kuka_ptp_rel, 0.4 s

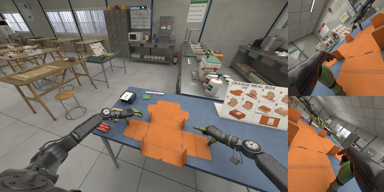R joints 31 51 -44 79 125 -39 -79, 536 -228 42, 29 41 -87, 49 72 50, 81, tips 7 -22 118, 15 105 124, 6 43 75, -10 40 66, -21 39 59. L joints 22 44 -28 81 111 -45 -72, 530 220 44, 30 -42 -86, -49 71 -51, 96, tips 8 20 119, 21 -106 124, 4 -106 125, -13 -107 122, -28 -104 102. Torso joints 442. Base. Camera 103 25 625, 76 23 -61, 29 -96 0

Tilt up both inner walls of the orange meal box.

R: PTP_REL {A1 0.00, A2 1.35, A3 0.50, A4 2.48, A5 -0.16, A6 0.67, A7 1.82}
R: GRIP(65.4)
R: SET_thumb({thumb_x 5.6, thumb_y 7.8, thumb_z 2.4})
L: PTP_REL {A1 -0.38, A2 1.13, A3 0.78, A4 2.35, A5 0.22, A6 0.20, A7 1.37}
L: SET_thumb({thumb_x 4.8, thumb_y -7.3, thumb_z 1.3})
